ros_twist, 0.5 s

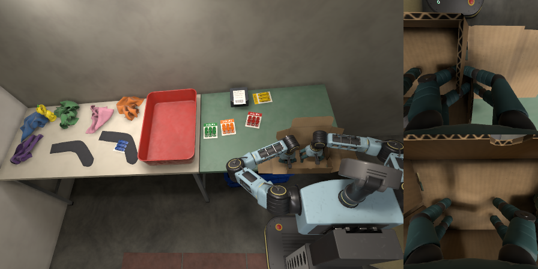R 417 -21 22, 0 -1 -100, 2 100 -1, 71, tips 19 -42 131, 19 46 131, -19 45 131, -19 -44 131. L 414 118 16, 5 -1 -100, 2 100 0, 0, tips 18 -7 122, 19 -19 128, -19 -6 124, -19 7 124. Base. Camera -194 391 1390, 50 14 -85, 2 -99 -15

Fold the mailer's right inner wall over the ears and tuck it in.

right_twist: {linear: {x: -0.022, y: -0.098, z: 0.196}, angular: {x: 0.31, y: 0.00, z: 0.00}}
right_gripper: {position: 0.037}
right_thumb: {thumb_x: 0.000, thumb_y: 0.015, thumb_z: -0.003}
right_index: {index_x: 0.000, index_y: -0.025, index_z: -0.002}
right_middle: {middle_x: 0.000, middle_y: -0.025, middle_z: -0.002}
right_ring: {ring_x: 0.000, ring_y: 0.022, ring_z: -0.004}
left_twist: {linear: {x: -0.004, y: -0.001, z: 0.006}, angular: {x: -0.01, y: -0.28, z: 0.00}}
left_gripper: {position: 0.000}
left_thumb: {thumb_x: 0.004, thumb_y: 0.040, thumb_z: 0.032}
left_index: {index_x: 0.000, index_y: 0.000, index_z: 0.000}
left_middle: {middle_x: 0.000, middle_y: 0.000, middle_z: 0.000}
left_ring: {ring_x: 0.000, ring_y: 0.000, ring_z: 0.000}
cmd_vel: {linear: {x: 0.000, y: 0.000}, angular: {z: 0.000}}
